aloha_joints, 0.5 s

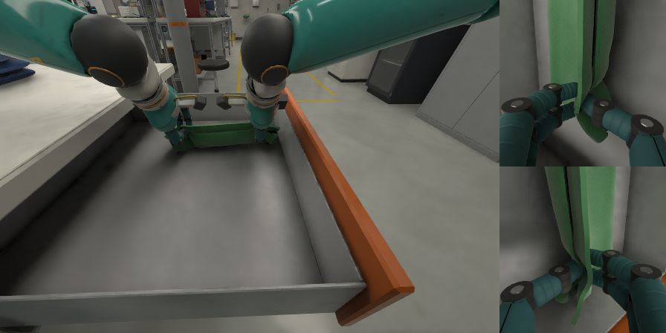R joints 95 36 -89 97 30 -72 96, 588 -20 702, 64 2 -77, 77 4 64, 0, tips 0 -7 142, 12 8 145, -12 9 145. L joints 88 58 -87 111 -154 65 -84, 577 163 700, 63 0 -78, -78 -3 -63, 0, tips 0 5 141, 12 -9 145, -12 -9 145. Torso joints 383. Base. Head 0 40. Camera 180 0 916, 77 0 -64, 0 -100 0
[1.536, 1.020, -1.519, 1.929, -2.685, 1.136, -1.460, 0.00, 0.000, 0.005, 0.141, 0.012, -0.009, 0.145, -0.012, -0.009, 0.145, 1.661, 0.631, -1.545, 1.692, 0.517, -1.260, 1.677, 0.00, 0.000, -0.007, 0.142, 0.012, 0.008, 0.145, -0.012, 0.009, 0.145, 0.383, 0.000, 0.000, 0.000, 0.001, 0.699]

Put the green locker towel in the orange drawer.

[1.478, 1.001, -1.535, 1.947, -2.781, 1.157, -1.404, 0.00, 0.000, -0.015, 0.129, 0.012, 0.010, 0.135, -0.012, 0.010, 0.135, 1.610, 0.613, -1.566, 1.713, 0.436, -1.284, 1.729, 0.00, 0.000, 0.016, 0.127, 0.012, -0.011, 0.135, -0.012, -0.011, 0.135, 0.383, 0.000, 0.000, 0.000, 0.001, 0.699]
